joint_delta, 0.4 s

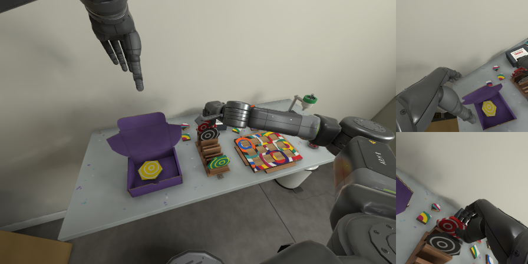R joints 74 62 -75 120 29 -69 71, 534 -260 145, 34 -3 -94, 94 -8 34, 18, tips 15 30 125, 21 63 126, 4 63 125, -13 64 122, -28 66 109. L joints 124 12 -82 84 -96 96 -108, 475 -25 398, 0 0 -100, -100 0 0, 96, tips 15 12 123, 21 -106 124, 4 -106 125, -13 -107 122, -28 -104 102. Torso joints 290. Base. Camera 92 -33 546, 67 -27 -69, -36 -93 1

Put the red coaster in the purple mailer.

R497500499498497504500489t500506500i500494500m500495500r500495500l500494500 L498501499502498498501490t500489501i500511501m500511500r500511500l500508504 B500500500
